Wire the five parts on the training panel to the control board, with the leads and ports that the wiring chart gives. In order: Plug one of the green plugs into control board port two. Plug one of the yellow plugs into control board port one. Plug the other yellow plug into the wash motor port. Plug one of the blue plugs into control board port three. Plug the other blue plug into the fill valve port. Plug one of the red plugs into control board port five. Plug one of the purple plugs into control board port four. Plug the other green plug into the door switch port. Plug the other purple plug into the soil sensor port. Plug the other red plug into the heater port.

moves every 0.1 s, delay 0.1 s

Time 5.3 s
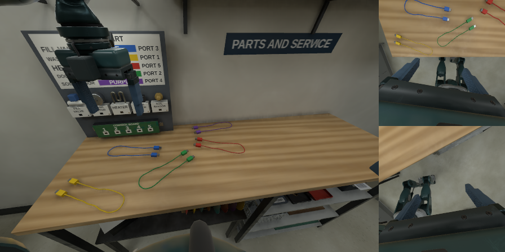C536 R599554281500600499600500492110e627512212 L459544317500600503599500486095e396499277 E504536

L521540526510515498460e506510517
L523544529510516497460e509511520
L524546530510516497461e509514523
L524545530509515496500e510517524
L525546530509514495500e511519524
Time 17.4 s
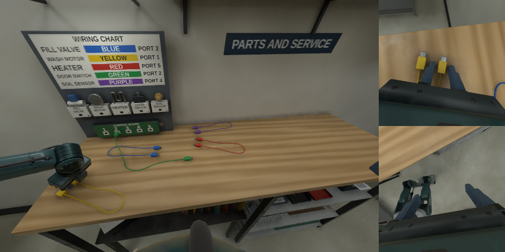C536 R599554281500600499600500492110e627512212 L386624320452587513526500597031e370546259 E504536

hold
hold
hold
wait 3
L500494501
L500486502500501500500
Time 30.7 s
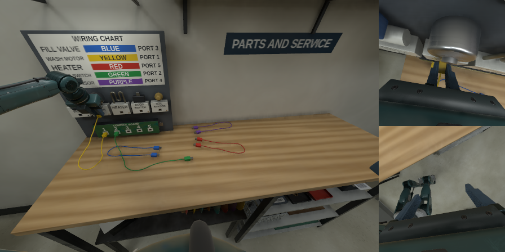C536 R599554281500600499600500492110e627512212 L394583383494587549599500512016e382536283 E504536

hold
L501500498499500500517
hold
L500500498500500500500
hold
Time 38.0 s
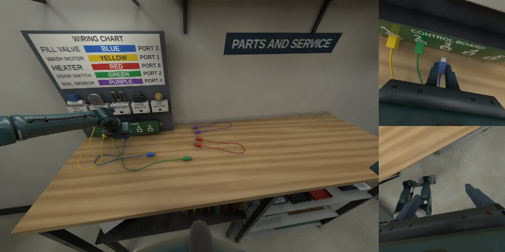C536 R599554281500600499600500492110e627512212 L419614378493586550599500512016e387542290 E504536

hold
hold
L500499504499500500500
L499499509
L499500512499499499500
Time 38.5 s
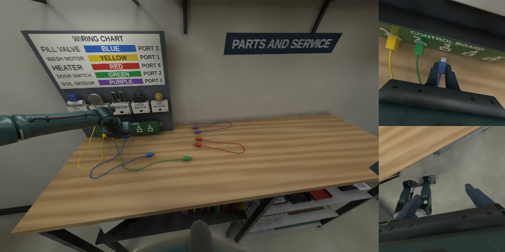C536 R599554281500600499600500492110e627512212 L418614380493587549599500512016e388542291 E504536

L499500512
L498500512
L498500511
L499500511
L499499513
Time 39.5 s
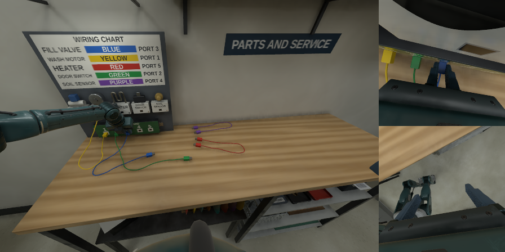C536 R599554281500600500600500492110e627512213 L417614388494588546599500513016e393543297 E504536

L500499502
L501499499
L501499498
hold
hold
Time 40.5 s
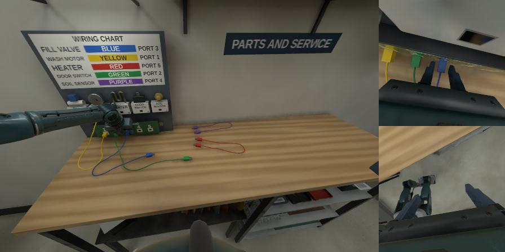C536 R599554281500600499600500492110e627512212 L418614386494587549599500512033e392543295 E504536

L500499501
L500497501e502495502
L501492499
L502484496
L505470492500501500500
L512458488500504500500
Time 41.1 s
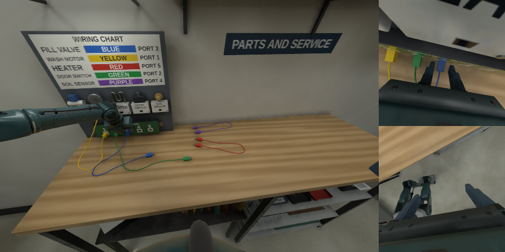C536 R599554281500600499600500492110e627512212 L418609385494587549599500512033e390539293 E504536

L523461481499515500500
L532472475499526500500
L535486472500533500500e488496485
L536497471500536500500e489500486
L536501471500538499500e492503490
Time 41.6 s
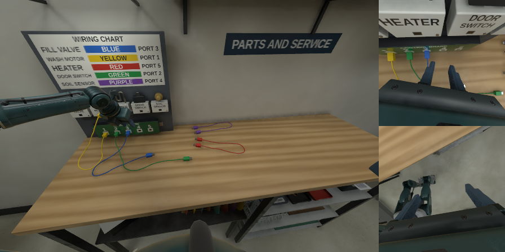C536 R599554281500600499600500492110e627512212 L433593373514587547596500471033e384536285 E504536

L535503471500538499500
L532513473500538500500
L528525476500538500500
L522535481500535499500
L515539485500530499500
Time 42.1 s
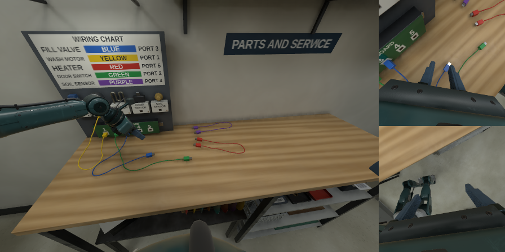C536 R599554281500600499600500492110e627512212 L450601358542587526553500415033e383542285 E504536

L508533490500520500500
L503522496500509500500
L501511499
hold
hold
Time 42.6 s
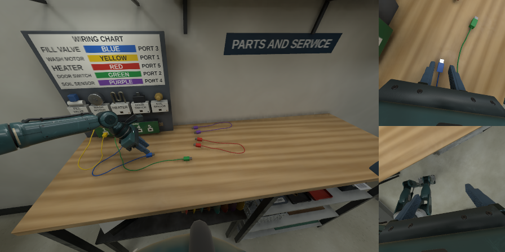C536 R599554281500600499600500492110e627512212 L453614354548587515531499405033e385547288 E504536

hold
L499505500
L499511500501501501500e502500503
L500517499
L500519500
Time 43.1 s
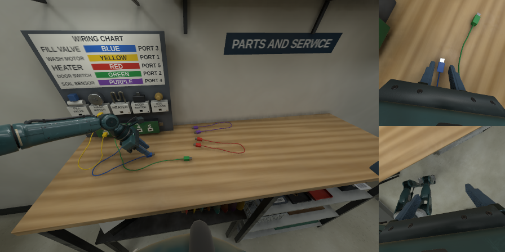C536 R599554281500600499600500492110e627512212 L453617354547587515530500405033e386547288 E504536

L500518500
L500512500
L500505500
hold
hold
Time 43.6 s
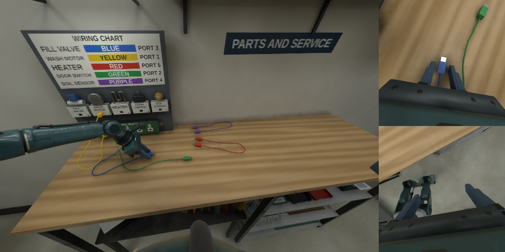C536 R599554281500600499600500492110e627512212 L453623354547587515530500405033e386550289 E504536

L500501500500500500466
hold
L500500500
hold
hold
hold
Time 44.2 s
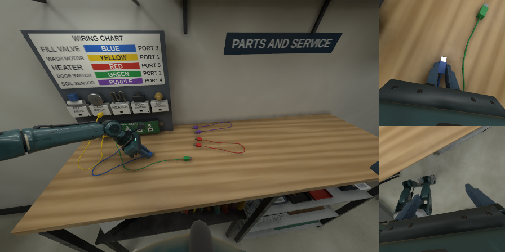C536 R599554281500600499600500492110e627512212 L453623354547587515530500405016e386550289 E504536

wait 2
L499493500
L498484500500499500500
L496471501500497500500
L492459502500495500500e492483491
L488450502500492500500e491480488
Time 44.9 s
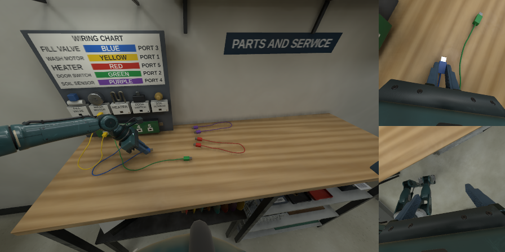C536 R599554281500600499600500492110e627512212 L451612355546587517534501406016e384546286 E504536

L485446503500490500500e490479485
L482445503499489500500
L478446504499487500500
L468452506500482500500
L457461507500478500500
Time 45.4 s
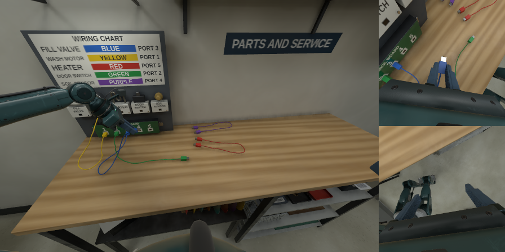C536 R599554281500600499600500492110e627512212 L439582357540587528557500418016e378536277 E504536

L449473508500476500500
L443484508500474500500
L440492508500472500500e491501481
L438497508500472500500e493501484
L438500508500472500500e495501488
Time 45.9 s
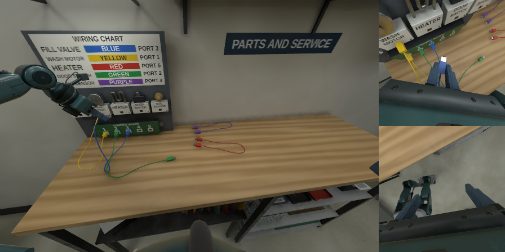C536 R599554281500600499600500492110e627512212 L408574361523587544589500455016e373537267 E504536

L439502507500472501500
L440507507500472501500
L442514507500473501500
L451519510500478500500
L463521514500483500500
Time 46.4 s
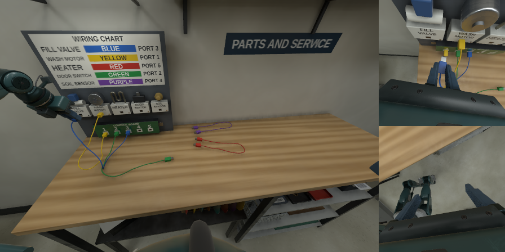C536 R599554281500600499600500492110e627512212 L377579366499587549600499503016e372538265 E504536

L479514516500490501500
L492505515
L499501509
hold
hold
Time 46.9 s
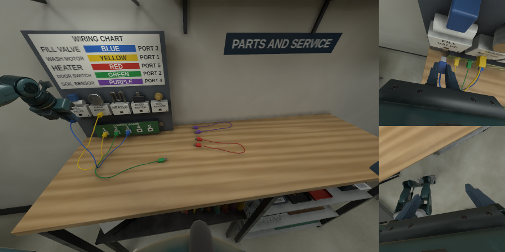C536 R599554281500600499600500492110e627512212 L371583372494587549599500512016e375538271 E504536

hold
L500499500
hold
L500500502
L500500507501500500500
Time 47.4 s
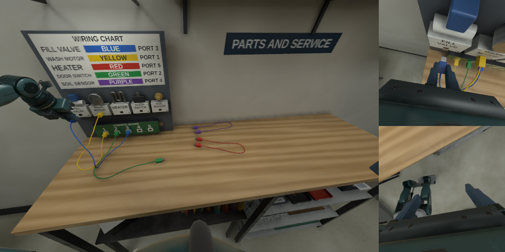C536 R599554281500600499600500492110e627512212 L371583372494587549599500512016e375538271 E504536

L500500511
L499500512501500500500
L498500512
L498500511
L499500511
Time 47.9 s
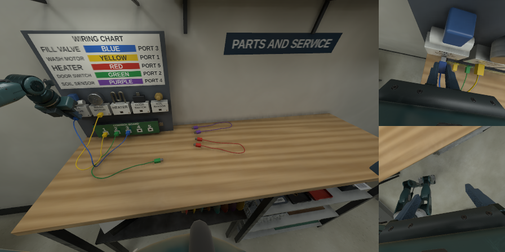C536 R599554281500600499600500492110e627512212 L370583378494587550599500512016e378538276 E504536

L499499511e507495511
L499499513
L499499514
L498500515
hold
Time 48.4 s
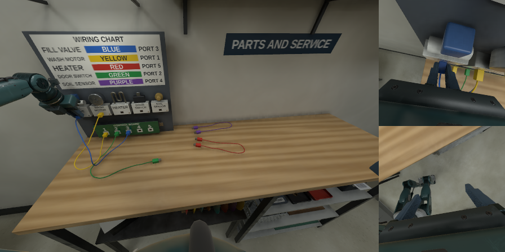C536 R599554281500600500600500492110e627512213 L370583382494588548599500512016e380537282 E504536

L499500509
L500500504
L500500501
L501499499
L501499499
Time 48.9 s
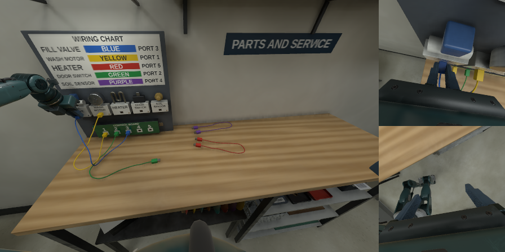C536 R599554281500600499600500492110e627512212 L370583380494587550599500513016e379537279 E504536

L501499499
hold
hold
L501499498500500500517
hold
L501499498
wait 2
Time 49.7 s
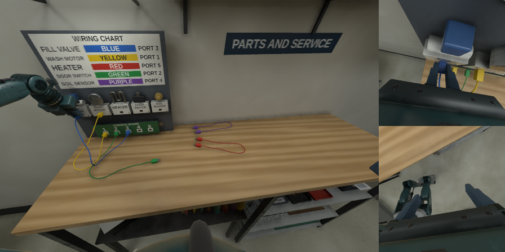C536 R599554281500600499600500492110e627512212 L370583380494586550599500512026e379537278 E504536

hold
hold
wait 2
L500499501
L500496500
L500490498
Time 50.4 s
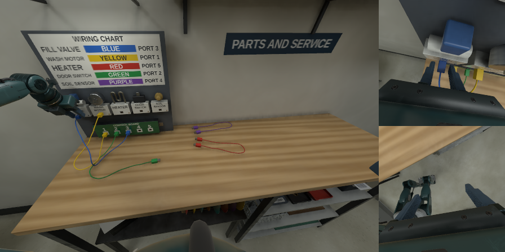C536 R599554281500600499600500492110e627512212 L370582380494586550599500513033e379537278 E504536

L502480493500497500500
L505468486500491500500
L510463476500484500500
L516469463500477499500
L521480452500472499500
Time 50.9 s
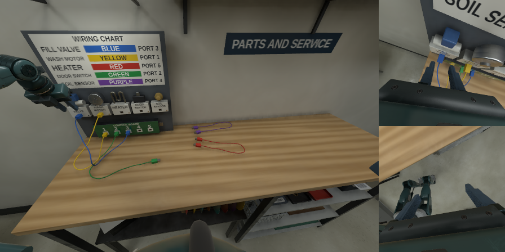C536 R599554281500600499600500492110e627512212 L374567369483586547594500535033e375533270 E504536

L524492446499470500500
L525502445499470500500e492504480
L525512446499470500500e494505485
L523524449499473499500e496507489
L519539457499477499500
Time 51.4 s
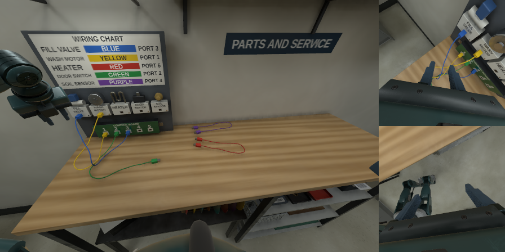C536 R599554281500600499600500492110e627512212 L387570340461586532562499578033e371536260 E504536

L515547467499482500500
L511550477499487500500
L507543486499492499500
L504530491499496499500
L502517495500498500500
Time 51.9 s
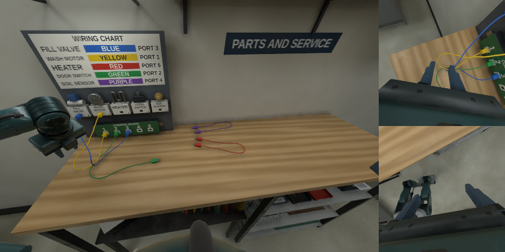C536 R599554281500600499600500492110e627512212 L392592329455586522543500590033e370541259 E504536

L501507498500499500500
hold
hold
hold
B501497498
B503492495
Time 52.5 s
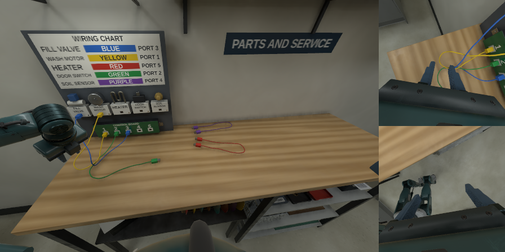C536 R599553281500600499600499492110e627512212 L393594328455587522543500591033e370541259 E504536

B504487492
B506483490
B507480488
B508477486
B509473484
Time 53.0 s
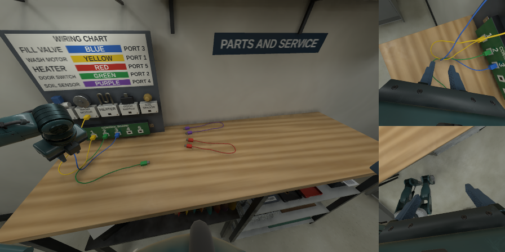C536 R599554281500600499600500492110e627512212 L393594328455587522543500590033e370541259 E504536

B510470482
B511467480
B512466479
B512464479
B512463478
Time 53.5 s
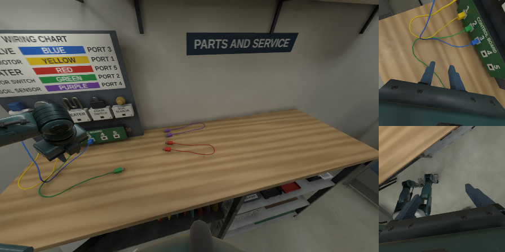C536 R599554281500600499600500492110e627512212 L393594328455587522543500590033e370541259 E504536

B513462477
B513463477
B513463478
B512464478
B511465479
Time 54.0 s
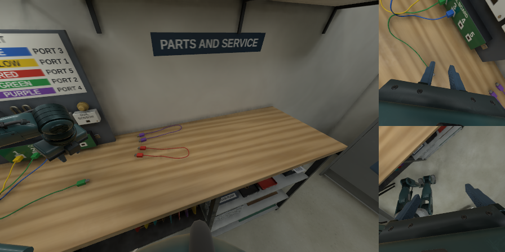C536 R599554281500600499600500492110e627512212 L393594328455586522543500591033e370541259 E504536

B511467480
B511469482
B510472483
B508476485
B507480487
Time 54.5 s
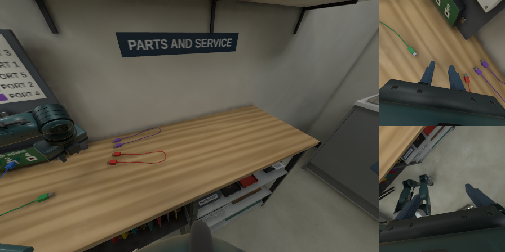C536 R599554281500600499600500492110e626512212 L393593328455586522543500591033e370541259 E504536

B506483490
B505487492
B503491495
B501495497
hold
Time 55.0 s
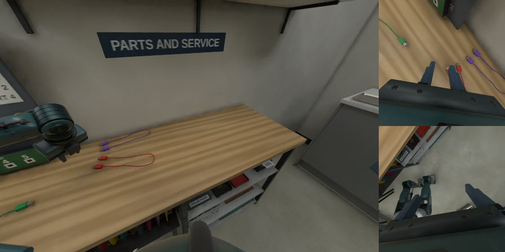C536 R599554281500600499600500492110e627512212 L393594328455586522543500591033e370541259 E504536

hold
hold
hold
hold
E508499
E530496
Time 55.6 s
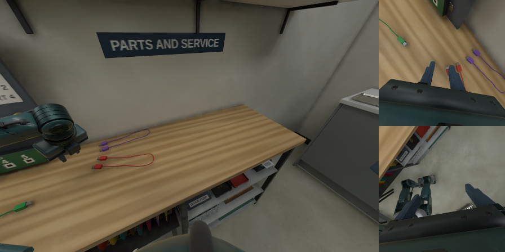C536 R600554281500600499600500492110e627512212 L393594329455586522543500590033e370541260 E504536

E562491
E595487
E620483
E632482
E629482
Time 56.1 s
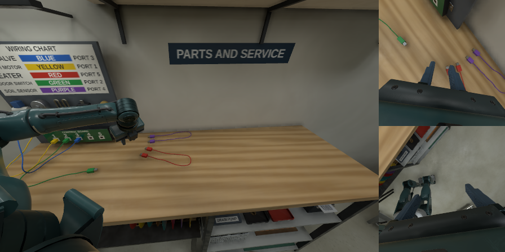C532 R613555227500600499584500445110e604513153 L454595368471586541581500559033e401543318 E533532

E611484
E581489
hold
hold
hold
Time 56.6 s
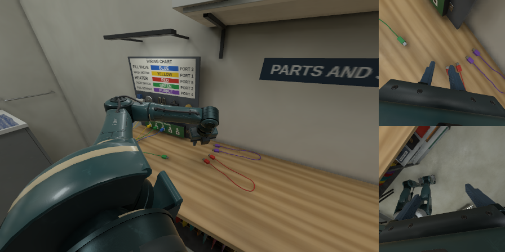C529 R603556181500600499554500416110e564514118 L516596374490586549598500521033e447544351 E557529

hold
hold
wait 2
L503504500500496500500
L507509500500490500500
L514519499500482500500
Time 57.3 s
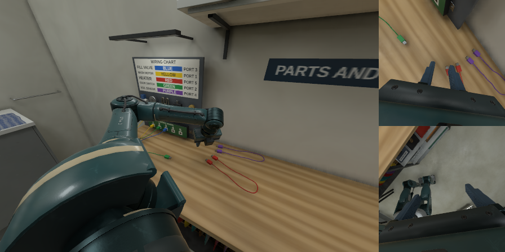C529 R602556181500600499553500415110e564515118 L518598374487586548596500527033e451543353 E557529

L521528498500475500500
L524532498500472500500
L523532498500474500500
L515526498500484500500e533505502
L506519499500494499500e516502500
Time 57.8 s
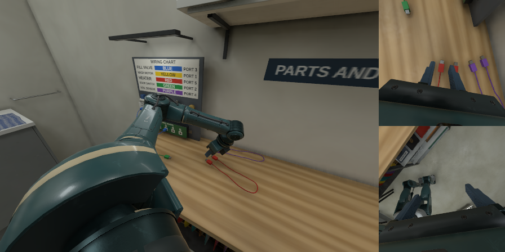C529 R602557181500600499553500415110e563514117 L529614373467586538576501565033e476543356 E557529

L500509500e503501500
L500502500
L500500500500500500500
hold
hold
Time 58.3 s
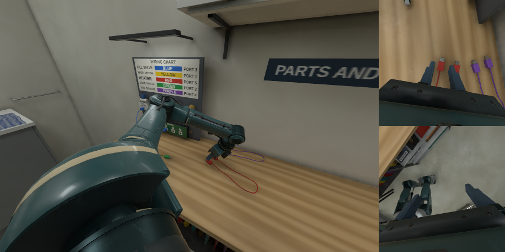C529 R602556181500600499553500415110e564514118 L529616374467586538575500566033e477544356 E557529

L499505501
L499511501
L499517502
L499520502
L499518501
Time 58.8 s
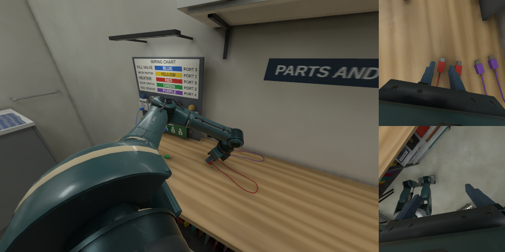C529 R602556181500600499553500415110e564514118 L528623374467586538575500566033e478546356 E557529

L500512500
L500506500
hold
hold
L500500500500500500466
hold
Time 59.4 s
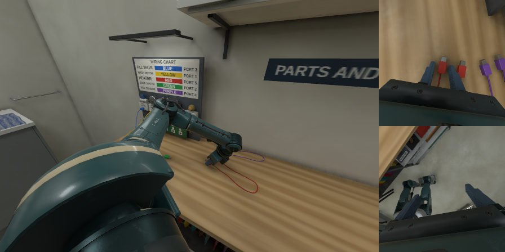C529 R602556181500600499553500415110e564515118 L528626374467586538575500566033e479548356 E557529

hold
hold
hold
hold
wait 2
L500494501500501500500
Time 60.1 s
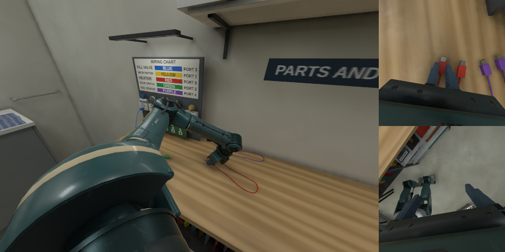C529 R602556181500600499553500415110e564515118 L528626374467586538575500566016e479548356 E557529

L499486502500502500500
L494473505500505500500
L487464511499511500500
L479461519499518501500
L472464525500523501500
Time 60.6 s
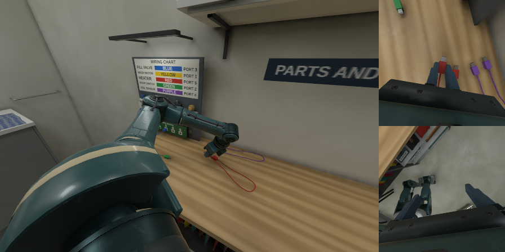C529 R602556181500600499553500415110e564514118 L523611379474587542585500552016e466544356 E557529

L465476531501525500500
L459489535500527500500
L457497536500528501500
L457499535501528501500
L457500535501528500500e455520469
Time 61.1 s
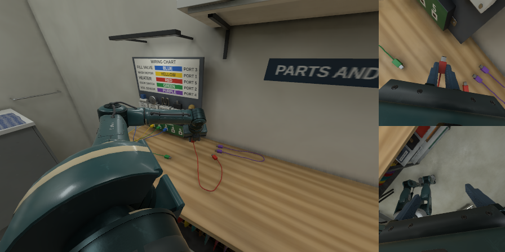C529 R602556181500600499553500415110e564515118 L502605398498587550600500504016e433550344 E557529

L458502535500528500500e465519472
L460512532500527501500e475515477
L463521530501526501500
L474526528501521500500
L485526525500515500500
